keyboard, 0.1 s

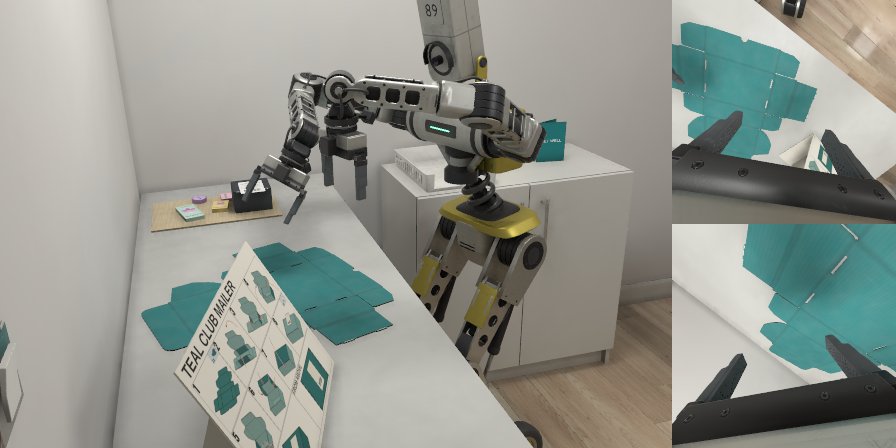R -199 563 1560, -51 82 -27, 85 43 -31, 110. L -4 442 1336, 0 100 0, 55 0 -83, 110. Base. Camera 1534, -2 37 93, 100 5 0

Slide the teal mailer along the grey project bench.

R> d6 f6 w11 e6 l5
